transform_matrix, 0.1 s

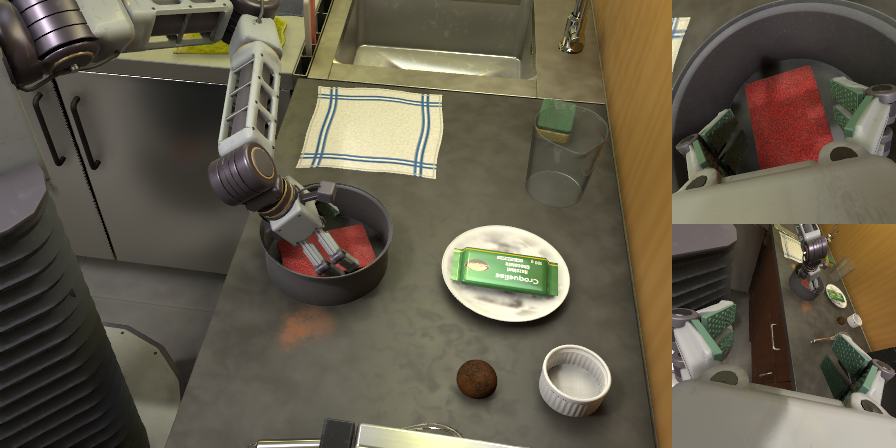R 462 -66 282, -25 80 -55, 87 43 24, 112. L 385 512 25, 20 55 -81, 94 -34 0, 109. Camera 1047 56 894, -58 40 -71, 58 82 -1
right matrix: -0.425 0.871 -0.247 0.462 0.421 0.432 0.798 -0.066 0.801 0.236 -0.550 0.282; gripper: 0.112
left matrix: 0.277 0.939 0.202 0.385 0.761 -0.343 0.551 0.512 0.587 0.001 -0.810 0.025; gripper: 0.109

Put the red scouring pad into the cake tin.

right matrix: -0.427 0.870 -0.246 0.462 0.420 0.432 0.798 -0.066 0.801 0.237 -0.550 0.282
left matrix: 0.277 0.939 0.203 0.385 0.761 -0.343 0.551 0.512 0.587 0.002 -0.809 0.026; gripper: 0.112
